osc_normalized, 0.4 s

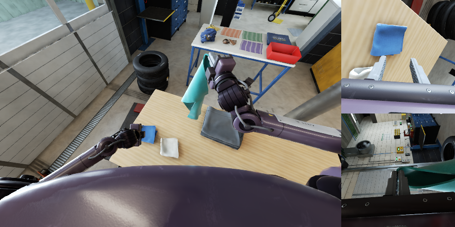R 551 -160 1374, 99 12 3, 3 0 -100, 2. L 394 179 992, 50 0 -87, 87 0 50, 49. Base. Head 0 58. Camera 124 0 1639, 53 0 -85, 0 -100 0

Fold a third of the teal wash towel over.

[0.010, 0.025, 0.019, 0.197, 0.044, 0.001, 1.00, 0.001, -0.014, 0.040, -0.227, 0.035, 0.079, 0.06, 0.000, 0.000, 0.000, 0.000, 0.000]
